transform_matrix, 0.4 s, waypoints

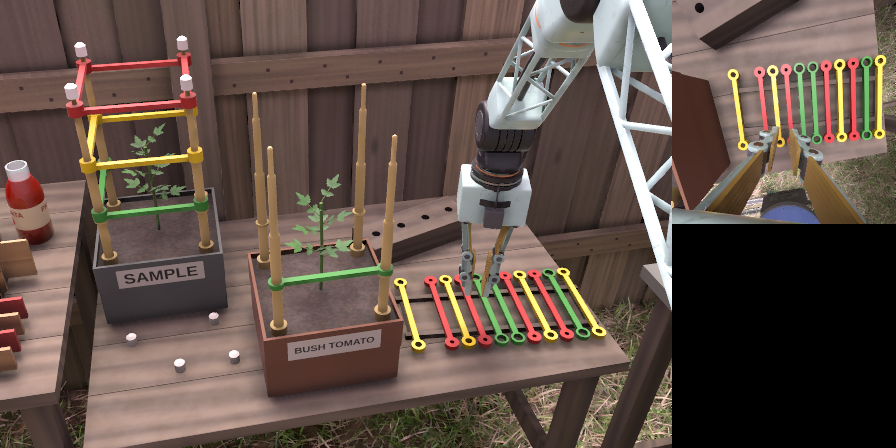R 348 -849 132, 0 2 -100, -98 -21 0, 21. Base. Camera 289 210 1000, 26 -77 -58, -95 -33 1
matrix: 0.213 -0.977 -0.002 0.348 -0.977 -0.213 0.019 -0.849 -0.019 -0.002 -1.000 0.132; gripper: 0.021
base: 0.000 0.000 0.000

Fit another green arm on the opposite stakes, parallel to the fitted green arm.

matrix: 0.408 -0.913 -0.002 0.330 -0.913 -0.408 0.000 -0.918 -0.001 0.002 -1.000 0.087; gripper: 0.020
